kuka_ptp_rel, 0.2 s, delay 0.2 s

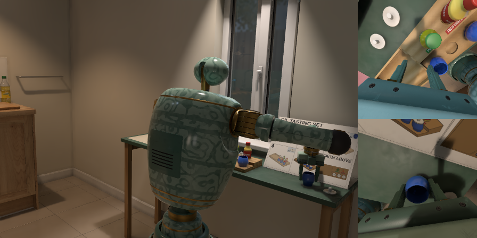R joints 86 69 -82 110 113 -101 43, 470 -357 812, -1 0 -100, 49 -87 0, 56. L joints 93 35 -76 107 127 -124 53, 499 142 887, 0 0 -100, -87 -49 0, 52. Torso joints 217. Base. Camera -964 -848 1314, 72 67 -17, 68 -73 3

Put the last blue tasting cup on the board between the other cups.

R: PTP_REL {A1 2.52, A2 0.10, A3 0.47, A4 1.03, A5 3.50, A6 -3.43, A7 2.30}
R: GRIP(50.1)
L: PTP_REL {A1 -1.47, A2 -2.73, A3 2.39, A4 -11.18, A5 -4.25, A6 0.61, A7 -9.68}
L: GRIP(39.8)
